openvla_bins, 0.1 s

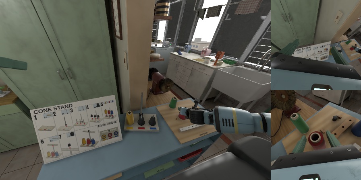R 377 151 691, 21 4 98, 96 15 -22, 68. L -340 -68 224, 9 -4 99, 99 13 -9, 110. Base. Head -17 34. Camera 601, 0 -83 -56

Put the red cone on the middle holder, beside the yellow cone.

128 128 129 128 128 128 158 128 128 128 128 128 128 255 128 128 128 128 128
